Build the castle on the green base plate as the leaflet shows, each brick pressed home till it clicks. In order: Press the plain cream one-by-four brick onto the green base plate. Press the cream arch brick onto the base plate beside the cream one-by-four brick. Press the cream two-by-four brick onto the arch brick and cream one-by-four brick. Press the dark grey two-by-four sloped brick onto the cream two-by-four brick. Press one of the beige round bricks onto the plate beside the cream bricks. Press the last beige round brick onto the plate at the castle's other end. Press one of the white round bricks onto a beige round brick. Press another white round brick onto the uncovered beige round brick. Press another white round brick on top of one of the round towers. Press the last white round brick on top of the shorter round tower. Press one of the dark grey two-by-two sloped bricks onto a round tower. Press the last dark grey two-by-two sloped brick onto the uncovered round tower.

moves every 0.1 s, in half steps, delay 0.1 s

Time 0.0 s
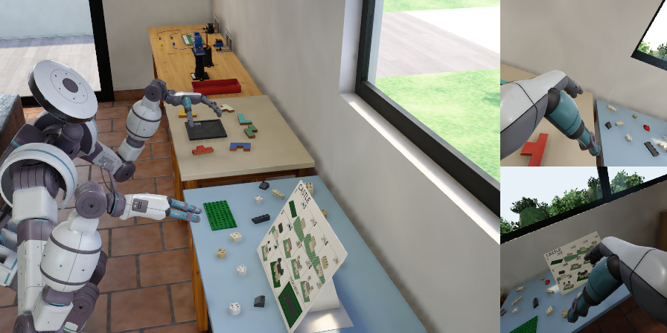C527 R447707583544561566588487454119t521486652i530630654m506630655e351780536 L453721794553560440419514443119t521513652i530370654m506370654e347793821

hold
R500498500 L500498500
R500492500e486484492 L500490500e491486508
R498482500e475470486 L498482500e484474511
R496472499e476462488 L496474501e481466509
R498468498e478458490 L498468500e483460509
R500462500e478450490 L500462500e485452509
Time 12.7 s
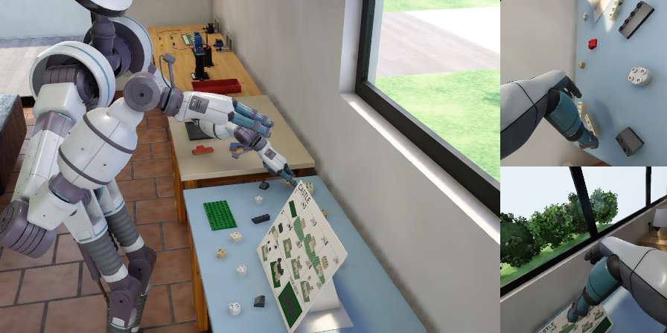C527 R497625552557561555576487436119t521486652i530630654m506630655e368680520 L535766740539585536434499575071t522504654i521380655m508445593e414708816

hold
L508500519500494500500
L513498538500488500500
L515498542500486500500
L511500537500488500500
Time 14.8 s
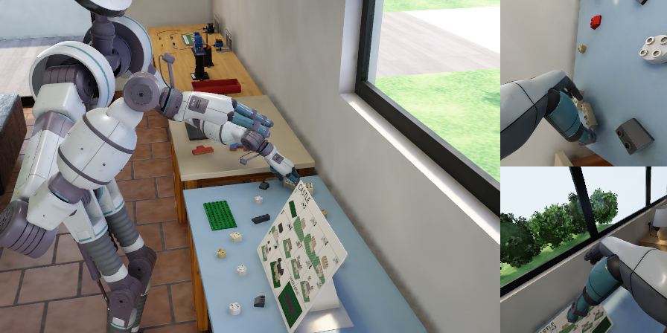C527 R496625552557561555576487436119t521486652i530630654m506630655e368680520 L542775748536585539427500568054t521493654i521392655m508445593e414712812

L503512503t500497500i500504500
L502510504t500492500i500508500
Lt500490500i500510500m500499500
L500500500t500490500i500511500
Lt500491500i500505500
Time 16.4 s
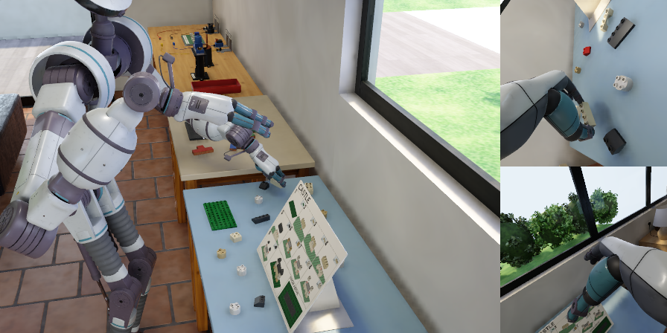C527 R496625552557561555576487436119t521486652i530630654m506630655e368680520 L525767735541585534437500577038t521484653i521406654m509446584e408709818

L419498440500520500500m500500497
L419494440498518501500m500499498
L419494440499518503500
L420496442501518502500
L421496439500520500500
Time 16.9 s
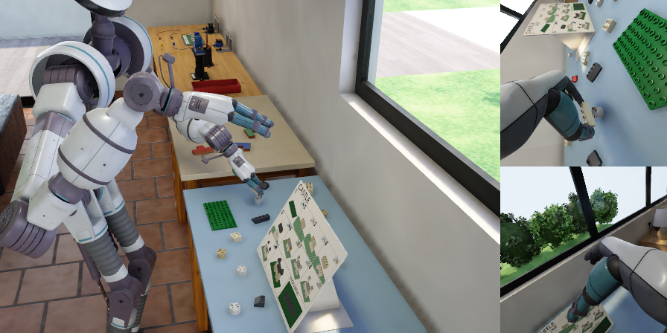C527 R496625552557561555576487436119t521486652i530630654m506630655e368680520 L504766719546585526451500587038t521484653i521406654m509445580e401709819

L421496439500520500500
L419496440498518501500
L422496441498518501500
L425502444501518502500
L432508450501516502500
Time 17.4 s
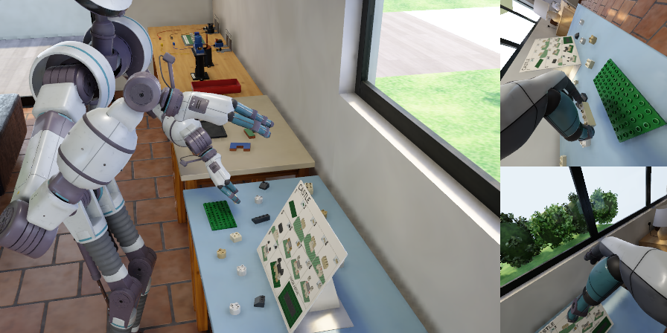C527 R496625552557561555576487436119t521486652i530630654m506630655e368680520 L482764702550585517467500595038t521484653i521406654m509445580e395711818

L454520467500512500500
L478526483
L493522494
L497510499499500503500
hold
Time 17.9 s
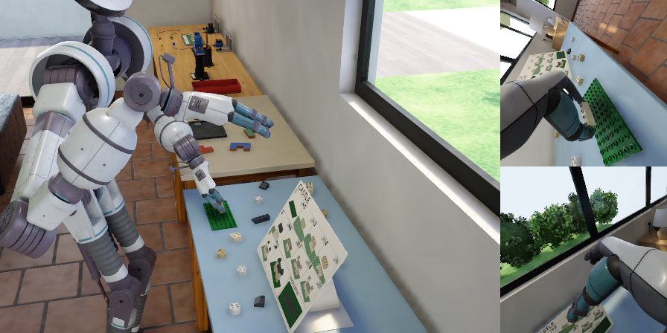C527 R496625552557561555576487436119t521486652i530630654m506630655e368680520 L472769694552584513476500597038t521484653i521406654m509445580e391715814

hold
hold
L501510502
L501518502
L501520502
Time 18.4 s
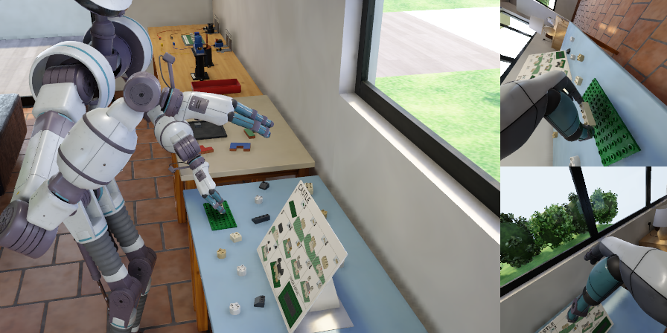C527 R496625552557561555576487436119t521486652i530630654m506630655e368680520 L472770694551585513476500597038t521484653i521406654m509445580e391715815

L502516499498498501500
L502510499
L500506500
L500504500
L502506499
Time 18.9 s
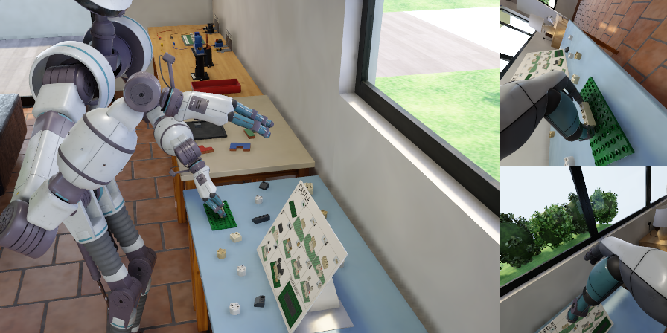C527 R496625552557561555576487436119t521486652i530630654m506630655e368680520 L472774694550585513475500597038t521484653i521406654m509445580e390715814

L503506501t503477497m500499499
L503506501
hold
hold
L503504501t504467494i504530493
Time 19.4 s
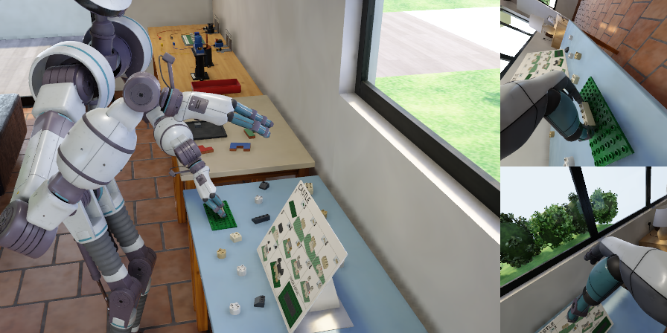C527 R496625551557561555576487436119t521486652i530630654m506630655e368680520 L472774694551585513475500597039t520484653i521406654m509444579e390715814

L504502500502498499500t505464493i505533492
Lt504463492i505534491
hold
L502502499
L500504500
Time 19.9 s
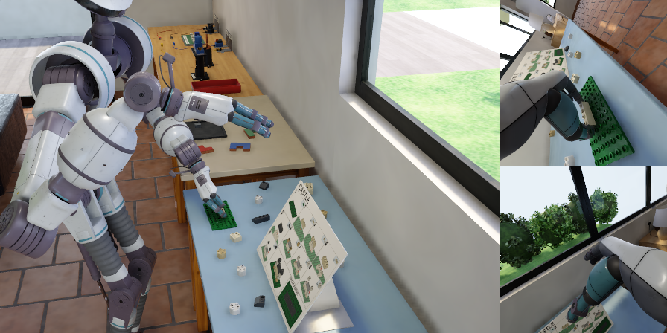C527 R496625552557561555576487436119t521486652i530630654m506630655e368680520 L472774694551585514474500597038t521483653i521406654m509444579e390716813

L500510500
L502516499
L502520499
L503520501
L503524501
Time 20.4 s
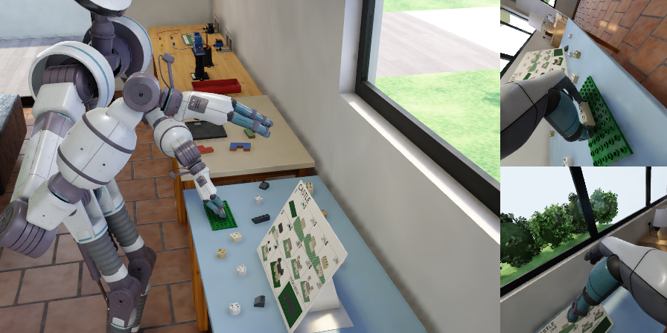C527 R496625552557561555576486436119t521486652i530630654m506630655e368680520 L472775694551585514474500597038t520484653i522407654m509444579e389716813

L503526501
hold
hold
L503520501
L503516501
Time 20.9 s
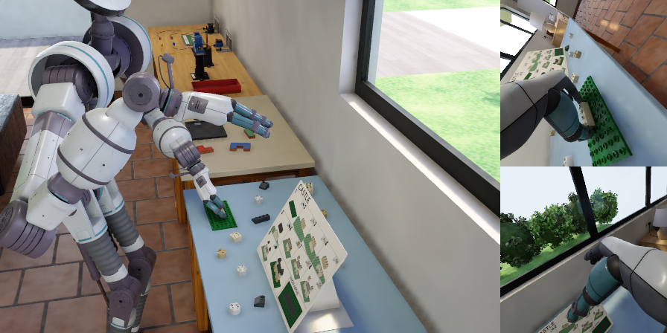C527 R496625552557561555576487436119t521486652i530630654m506630655e368680520 L472775694552584514473501596038t519484653i522407654m509444579e388717812

L503516501
L503516501501502502500
hold
hold
L500510504t502481498i502518497
L499506507t500499500i500501500
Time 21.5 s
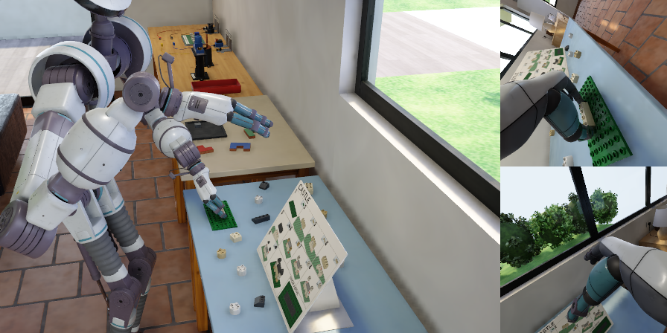C527 R496625552557561555576486436119t521486652i530630654m506630655e368680520 L472775694552585514473501596038t519484653i522407654m509444579e388717812

L500504506t500501500i500501500
Lt500502500i500501500
L502502504i500501500
L501500502t500501500i501500500
Lt500504500i500496500m500500501
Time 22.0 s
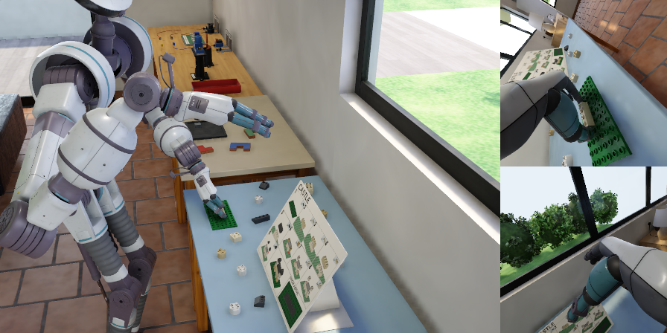C527 R496625552557561555576486436119t521486652i530630654m506630655e368680520 L472775695551585514474500596042t519486653i521404654m509444579e389716813

Lt501505500i500492500m500501506
Lt502503500m500500507
Lt502499500m500500507
L497498499i500499500m500500507
L497486499m500501506
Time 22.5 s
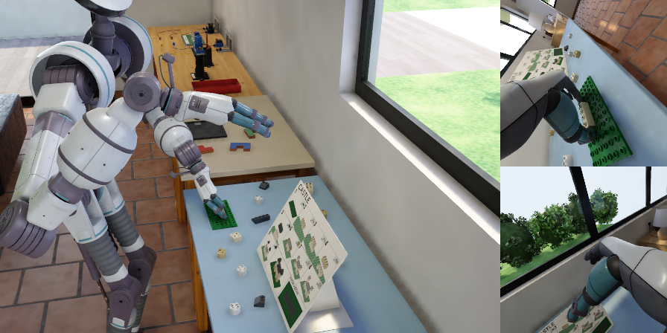C527 R496625552557561555576486436119t521486652i530630654m506630655e368680520 L472775695551585514474500597049t521490653i521397654m509444586e389716814

L500474500t500498500m500501505
L501472502
L499478503499500503500
L499486507497500510500
L500494515495500519500
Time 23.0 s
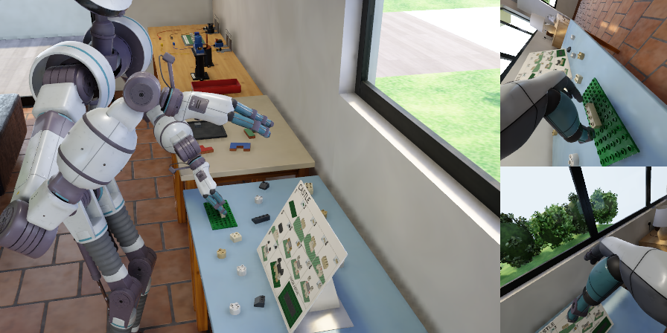C527 R496625552557561555576487436119t521486652i530630654m506630655e368680520 L472769695550585513474500597046t521488653i521397654m509446593e391714815

L500498522493500526500
L501500523491500532500
L500500526490500534500
L500498526490500534500
L500498526490500534500
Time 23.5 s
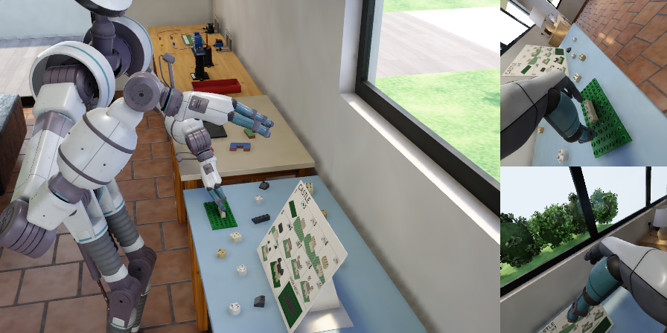C527 R497625552557561555576487436119t521486652i530630654m506630655e368680520 L471769700529595507474500597046t521488653i521397654m509446593e401705823

L499500524492500533500
L499504520493500526500
L501510513494500517500
L500518506497500510500
L499522503
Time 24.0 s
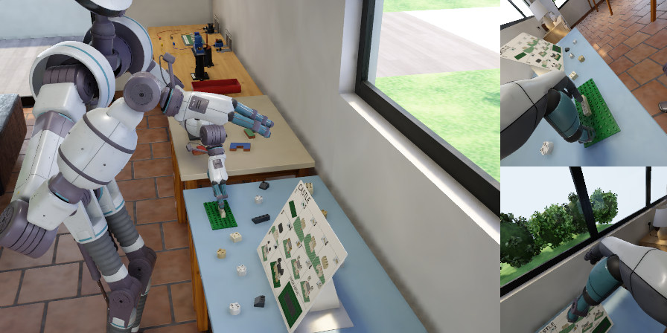C527 R497625552557561555576487436119t521486652i530630654m506630655e368680520 L470770705504600501474500597046t521487653i521397654m509446593e410695828

L499526503
L499532503
L499536503
L500538504i501497501
Li501496502
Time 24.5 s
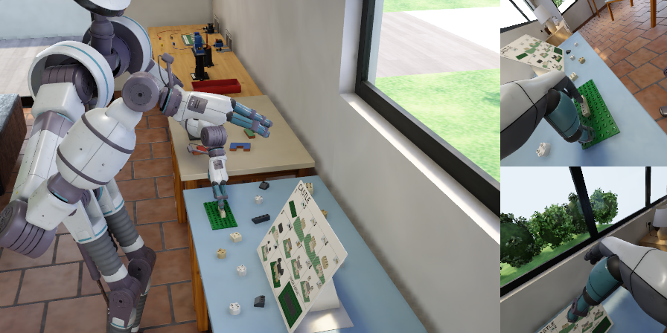C527 R496625552557561555576486436119t521486652i530630654m506630655e368680520 L470771704504600496474505596045t521487653i521399653m509446593e409695829

hold
L500530504i501495502
L500524504i501494501
L502518504i502494501
L501510502i502494501
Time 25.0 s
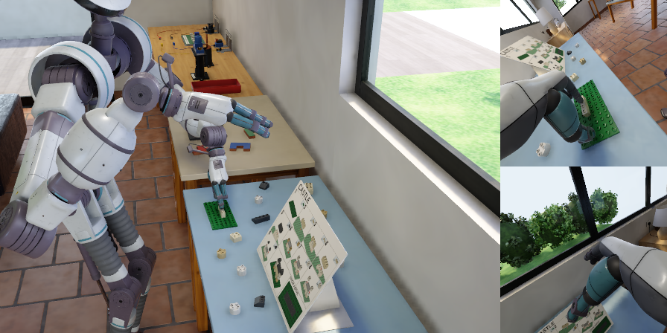C527 R496625552557561555576487436119t521486652i530630654m506630655e368680520 L470770705504600495474506596045t521487653i521399655m509446593e409694829

L501504502i501494501
L500496500
L500480500i500499500
L500476500i500501499
L500482500i499504499
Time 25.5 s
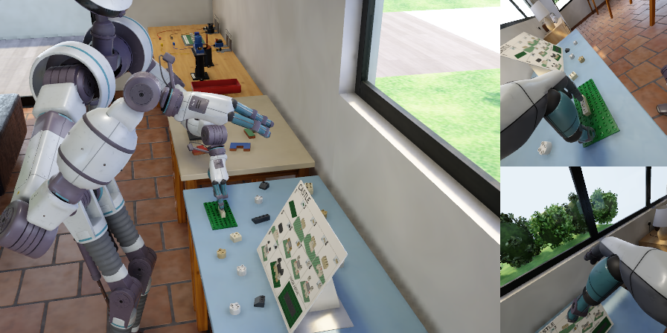C527 R497625551557561555576487436119t521486652i530630654m506630655e368680520 L470769705503600500474501597048t521487653i522392656m509446593e410695829

L500492500
L500498500
hold
hold
L513486488500506496500t500504500i500497500
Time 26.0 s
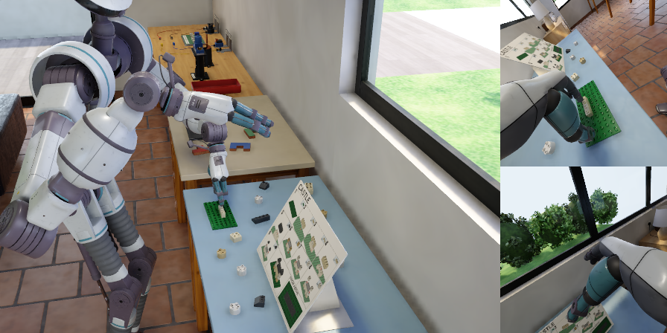C527 R496625552557561555576486436119t521486652i530630654m506630655e368680520 L470766705503600501474500597046t521487653i521396655m509446593e411694829

L528472473503514490500t500507500i500493500
L544480459503520486500t500510500i500490500
L554498448504526483500t500511500i500490500
L560506445503528481500t500510500i500491500
L562506447501530480500
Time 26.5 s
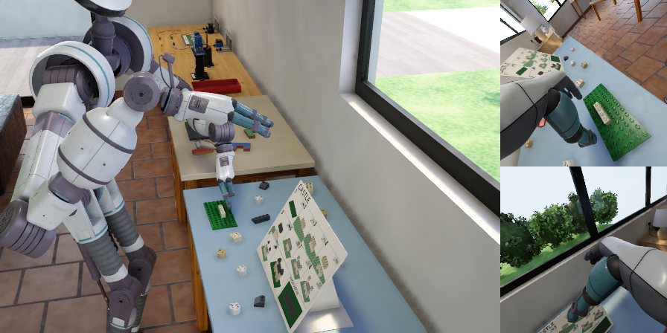C527 R496625552557561555576487436119t521486652i530630654m506630655e368680520 L481763696515599501491500600064t521499653i521385655m509446593e420699822

L561506447499530481500
L561506447499528481500
L561508447498528479500
L561508447496530480500
L561506449494530481500
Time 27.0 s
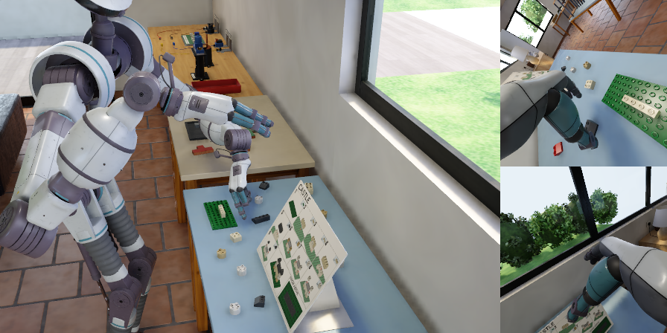C527 R496625552557561555576487436119t521486652i530630654m506630655e368679520 L498764681532594494519500598070t521504653i521380655m509446593e434706809

L561506449494528481500
L560508450494528481500
L558508453492528481500
L549506461494522485500
L536504470495516489500
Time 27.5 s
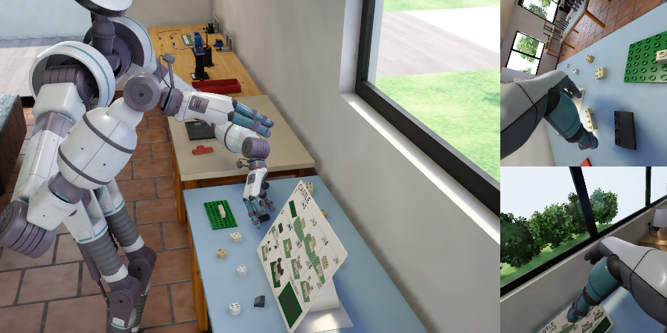C527 R497625552557561555576487436119t521486652i530630654m506630655e368679520 L515766667544587478544500590070t521504653i521380655m509446593e447707797

L517500484
L505500496497502499500
hold
hold
L504518500t500497500i500501500
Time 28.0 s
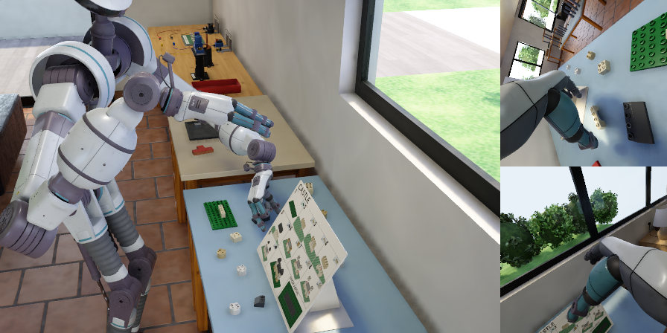C527 R496625552557561555576487436119t521486652i530630654m506630655e368680520 L519766664546585474549500587070t521504653i521380655m509446593e450708793

L508534499501502497500t500494500i500505500
L509542496t500494500
L509536496500500500500t500494500i500504500
L504522498i500504500
L500508500t500492501i500507501m500500499
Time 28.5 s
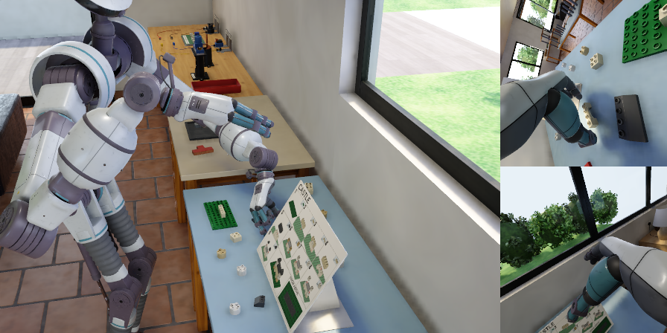C527 R497625551557561555576487436119t521486652i530630654m506630655e368680520 L521774663546585474549500587060t521496653i521386655m509446593e450710790

Lt500499500i501500500m500500501
L500500500t500499500i501500500
L502500499t501492500i501507500m500500497
L504506498t500498500i499501500m500500499
L504512498t500496500i499503500m500500501
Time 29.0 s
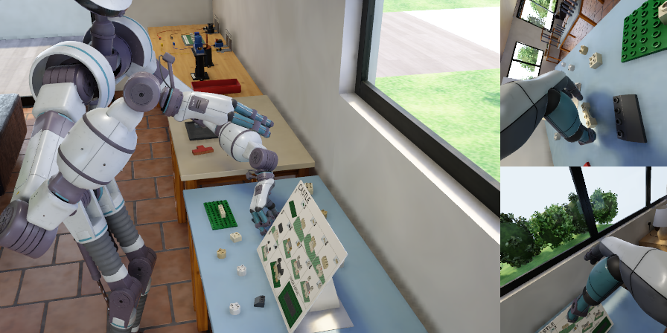C527 R496625552557561555576487436119t521486652i530630654m506630655e368680520 L521775663546585474549500587050t522489653i522393655m509445591e450710790

L502510499t499496500i499503500m500500502
Lt500492500i500508500
Lt500490500i500509500
Lt500490500i500509500
Lt500502500i500505500
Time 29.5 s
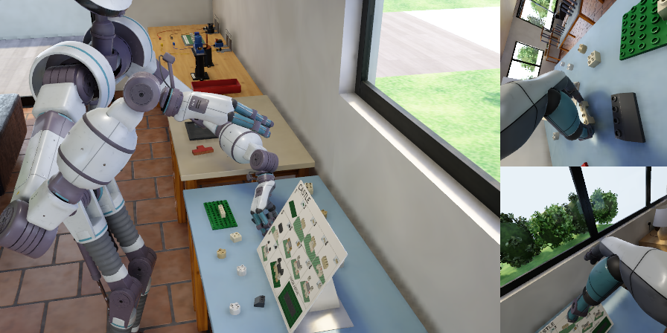C527 R496625552557561555576487436119t521486652i530630654m506630655e368680520 L521776663546585474549500587038t521481654i521400655m509446593e450711789

Lt500496499i501507499m500500498
L498496501t501487498i502514498m500501496
L493476503500498500500t502478496i503519497
L480454510500492500500t502479497m500500496
L453458523500482500500t502477496i503521496m500500496
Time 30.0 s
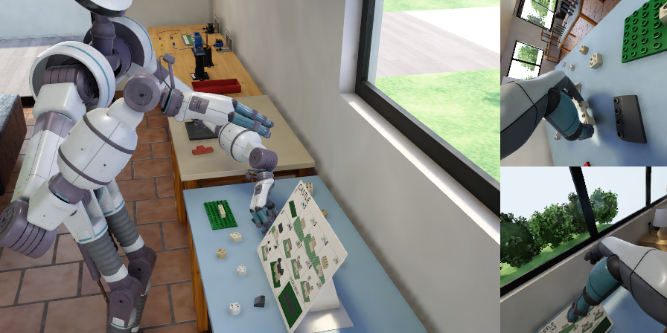C527 R497625551557561555576487436119t521486652i530630654m506630655e368680520 L520773663547585475548500588036t521481653i522403655m509446589e450710790

L427476534500474500500m500500496
L413488540500470500500m500500496
L411492542500468500500i502521497m500500496e401524549
L411496542500468500500e391528540
L411498541500468500500m500500496
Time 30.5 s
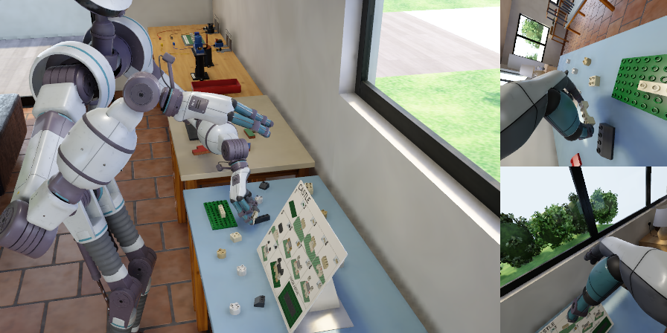C527 R496625552557561555576487436119t521486652i530630654m506630655e368680520 L500767674551585488524499597036t521480653i522403654m509446583e433712803

L413496540499468498500
L411498542501468497500
L412498544502468499500m500498499
L413498542502468499500
L418504542502468499500
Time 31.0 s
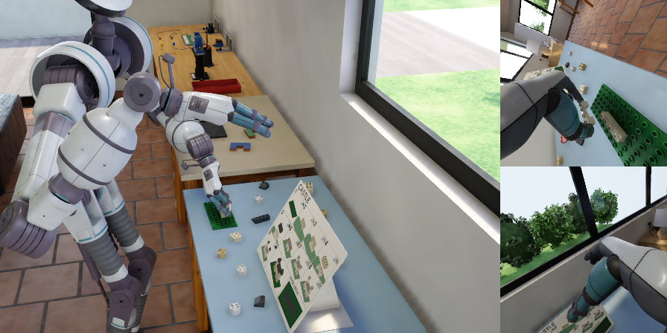C527 R496625552557561555576487436119t521486652i530630654m506630655e368680520 L477766686553585503494500600036t522480653i522402654m509445579e401717810

L429512538502470499500
L461522527502480499500
L491528515502490499500e456508488
L504522505
L503514501
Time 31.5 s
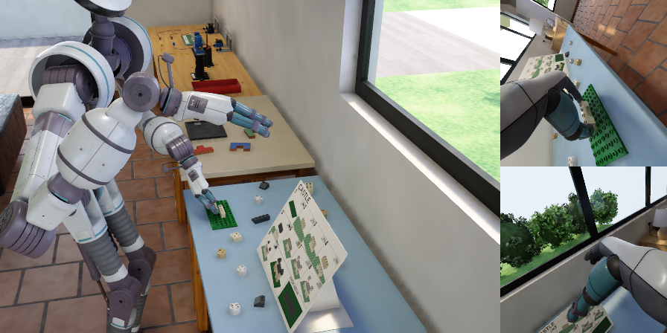C527 R496625551557561555576486436119t521486652i530630654m506630655e368680520 L465770694552585513476499597037t522480653i522402654m509444579e377719810

hold
L498502501
hold
hold
L505506502
